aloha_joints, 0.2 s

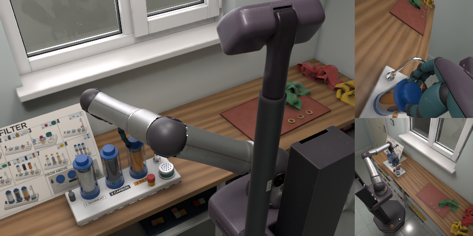R joints -75 58 -65 71 17 95 113, 475 261 1000, 0 0 -100, -12 -99 0, 33, tips 9 21 124, 25 68 125, 6 70 125, -10 43 56, -22 42 51. Torso joints 666. Base. Camera -507 595 1868, 70 -37 -61, -49 -87 -4
[-1.305, 1.017, -1.133, 1.234, 0.296, 1.654, 1.972, 0.34, 0.009, 0.021, 0.124, 0.025, 0.068, 0.125, 0.006, 0.070, 0.125, -0.010, 0.043, 0.056, -0.022, 0.042, 0.051, 0.666, 0.000, 0.000, 0.000]

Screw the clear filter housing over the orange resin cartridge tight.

[-1.249, 1.049, -1.131, 1.168, 0.358, 1.765, 2.100, 0.19, 0.026, 0.043, 0.119, 0.022, 0.061, 0.123, 0.005, 0.057, 0.121, -0.010, 0.043, 0.056, -0.021, 0.041, 0.051, 0.666, 0.000, 0.000, 0.000]
